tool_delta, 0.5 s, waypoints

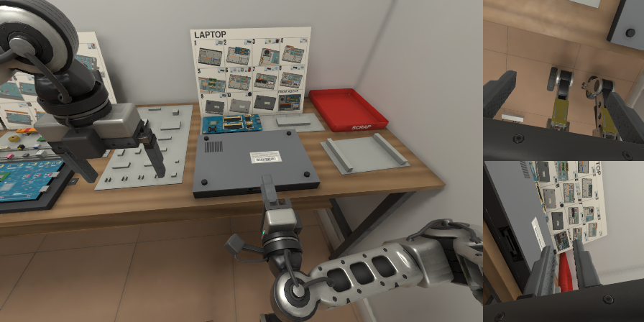R 56 345 262, -10 0 100, 0 -100 0, 24. L -206 259 224, 0 100 0, 100 0 10, 110. Base. Head -6 46. Camera 441, 0 72 70, 100 0 0

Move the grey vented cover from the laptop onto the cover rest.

R506445527501501510500 L500500500 E501500
